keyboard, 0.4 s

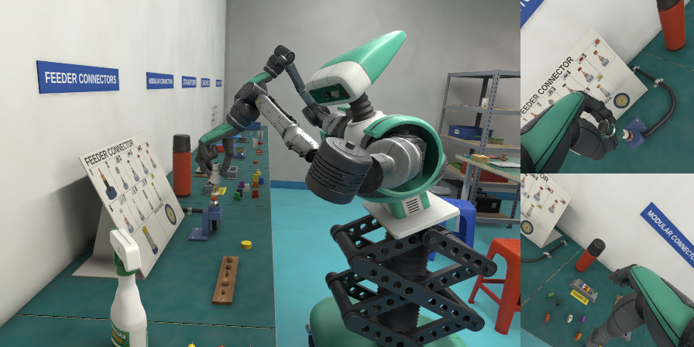R -21 87 1347, 1 100 -1, -100 1 -6, 96, tips 15 -12 123, 21 106 124, 4 106 125, -13 107 122, -28 104 102. L -107 226 927, 0 100 -2, 98 0 -20, 18, tips 14 -28 124, 24 -61 126, 6 -61 125, -10 -42 56, -22 -41 51. Camera 1075, 1 24 97, 100 -5 0

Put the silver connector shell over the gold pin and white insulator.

L> a2 f22 i2 x14
